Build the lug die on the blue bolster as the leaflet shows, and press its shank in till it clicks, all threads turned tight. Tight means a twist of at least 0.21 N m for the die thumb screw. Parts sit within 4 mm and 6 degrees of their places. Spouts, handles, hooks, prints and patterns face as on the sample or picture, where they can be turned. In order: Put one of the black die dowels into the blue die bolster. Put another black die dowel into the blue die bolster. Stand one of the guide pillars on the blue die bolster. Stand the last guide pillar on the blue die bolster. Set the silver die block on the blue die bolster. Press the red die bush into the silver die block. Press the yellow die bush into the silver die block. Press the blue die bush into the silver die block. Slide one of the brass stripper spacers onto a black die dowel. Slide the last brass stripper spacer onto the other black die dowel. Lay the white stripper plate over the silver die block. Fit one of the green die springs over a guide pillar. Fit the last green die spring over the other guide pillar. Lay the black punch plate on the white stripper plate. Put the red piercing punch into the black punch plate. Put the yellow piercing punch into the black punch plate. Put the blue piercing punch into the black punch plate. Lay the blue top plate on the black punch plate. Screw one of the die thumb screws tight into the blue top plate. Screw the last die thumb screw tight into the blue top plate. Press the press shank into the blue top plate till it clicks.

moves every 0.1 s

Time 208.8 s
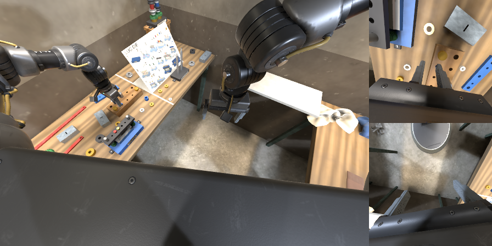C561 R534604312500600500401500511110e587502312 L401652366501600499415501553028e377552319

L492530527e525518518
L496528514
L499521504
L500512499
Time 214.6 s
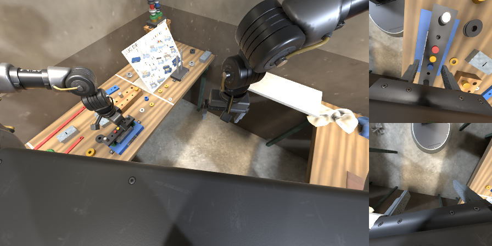C561 R534604312500600500401500511110e587502312 L416650327500600500415500552055e366552309

hold
hold
L500496500
L500491500e499492500
L504483497e501487502
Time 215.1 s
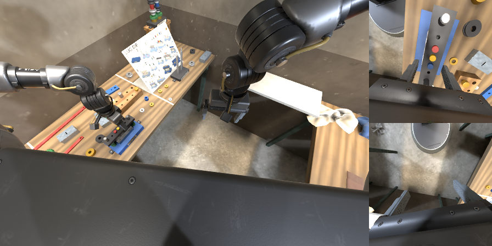C561 R534603312500600500401500511110e587502312 L416648327501600500415500552058e366550308

L512475492
L519470488
L524472485
L522477486
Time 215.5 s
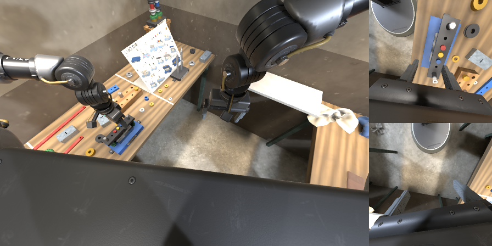C561 R534603312500600500401500511110e587501312 L423637323501600500415500552058e369544312

L516484489
L509491494
hold
hold
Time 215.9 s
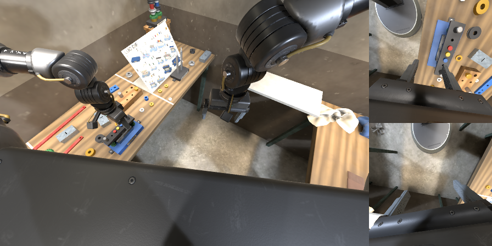C561 R534603312500600500401500511110e587501312 L427632320500600500415500552058e372541314

hold
hold
B501500499
B506500493
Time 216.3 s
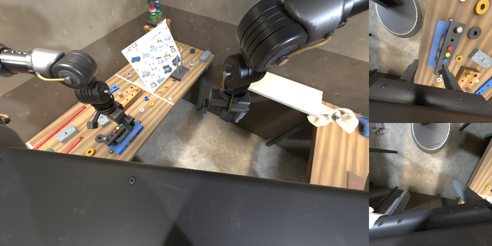C561 R534603312500600500401500511110e587501312 L427632320500600500415500552058e372541315

B517500482
B530499468
L503501505 B541498455
R504503506 B550497445
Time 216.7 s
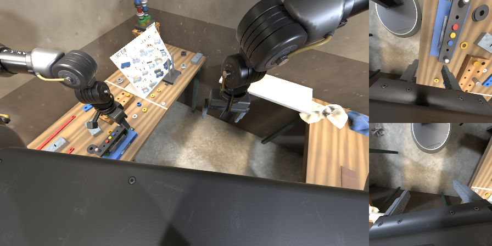C561 R534603312500600500401500511110e588501314 L428632321501600501415500552058e373541316

B558497439
B564496434
B566496431
L501500500500501500500 B567496429
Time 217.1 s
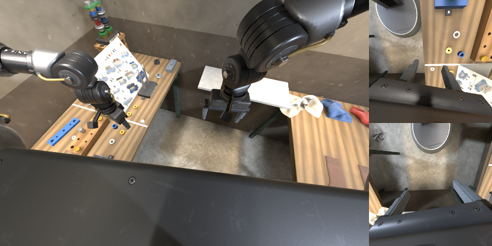C561 R534603312500600500401500511110e587501312 L428632320501600500415501552058e372541315

B564496433
B559496437
B552497445
L500498496 B542498457
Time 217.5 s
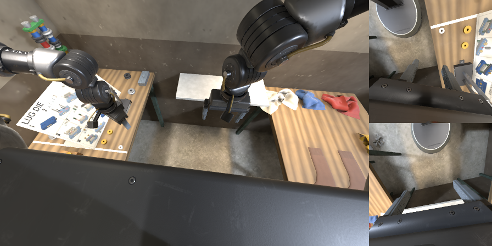C562 R534603311500600499401500511110e587501310 L428633320500600499415501553058e372541313

B532498468
B520499479
R498498497 B508499494
L498499497500499500500 B504499507
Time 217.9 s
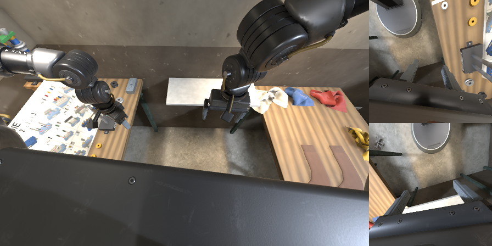C562 R534603311500600499401500511110e586501311 L427632320500600499415501553058e371541313

L498499496 B506499518
B512500531
R499501503 L499501502 B517500545
B521500556
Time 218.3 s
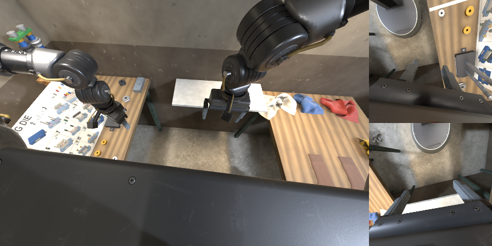C561 R534603312500600500401500511110e586501313 L427632320500600500415500552058e371541316

B524501565
R498500500 L498500499 B527501574
B529502580
B530502583
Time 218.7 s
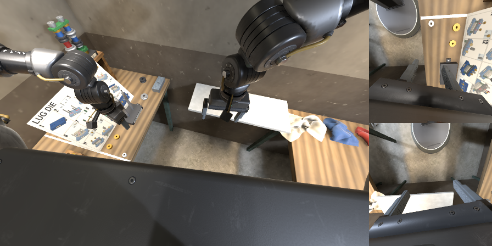C561 R534603312500600500401500511110e586502312 L427632320500600499415501552058e371541314

B531502585
B530502580
B529502578
B527502573
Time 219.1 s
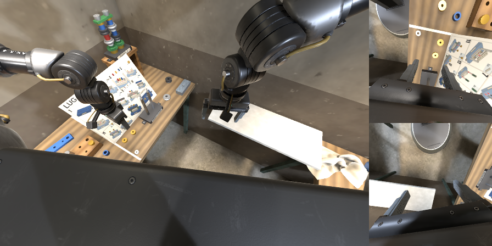C562 R533603312500600500401500511110e586501312 L427632320500600499415501552058e371541314

B524502565
B520501554
L501500499 B516501542
B511501529
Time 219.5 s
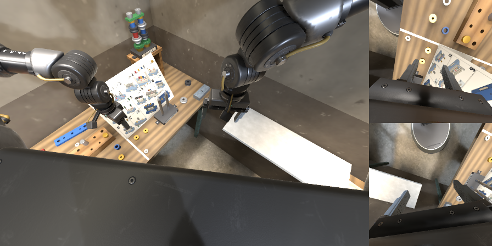C562 R534603312500600500401500511110e587502312 L427632320501600499415501552058e372541314

L502499499 B506500515
R502499498 L502499499
hold
hold
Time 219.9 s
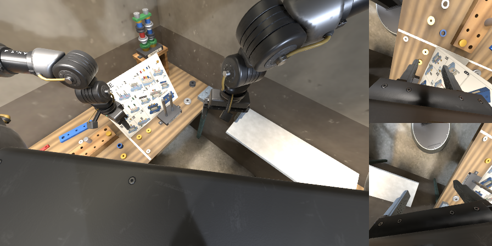C561 R534603312500600500401500511110e587501312 L428632320500600499415501552058e372541315

hold
L500500501
hold
hold
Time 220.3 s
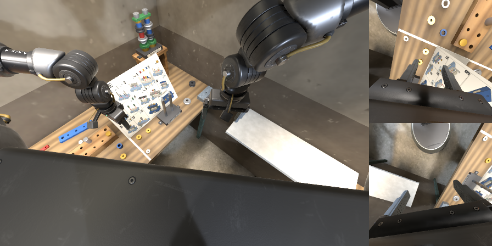C562 R534603312500600500401500511110e587501312 L428632320500600499415501552058e372541314

R501500499
hold
hold
L495501500
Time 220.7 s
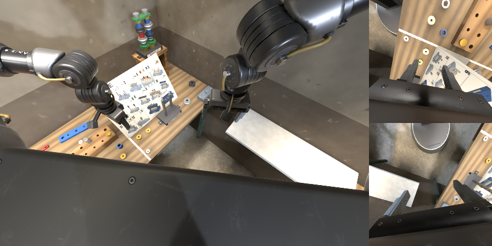C561 R534603312500600500401500511110e587502312 L428632320500600499415501552058e372541315

L488503499
L477505497
L467507496
L457509496500501500500
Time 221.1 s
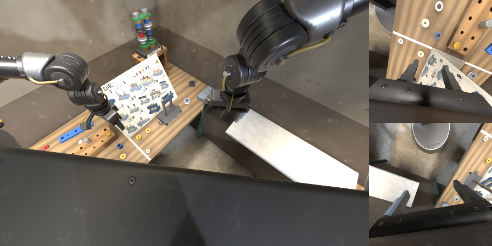C562 R534603312500600500401500511110e587502312 L419634319500600499415501552058e364543307

L451511497500502500500
L447512498500503500500
L446512498500505500500
L446512500501507501500
